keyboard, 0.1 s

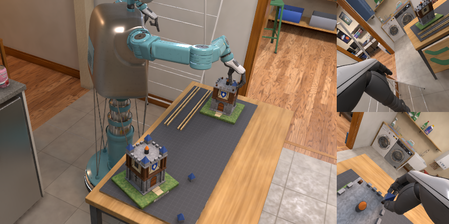R 400 840 1489, 0 100 0, 89 0 -45, 19, tips 15 30 124, 24 65 125, 6 65 125. L -53 825 2112, 0 100 0, -100 0 7, 64, tips 15 8 124, 15 -100 126, 6 -43 74. Base. Camera 1059, 4 57 82, 100 -7 0

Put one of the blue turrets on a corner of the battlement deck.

R> x15 L> x1
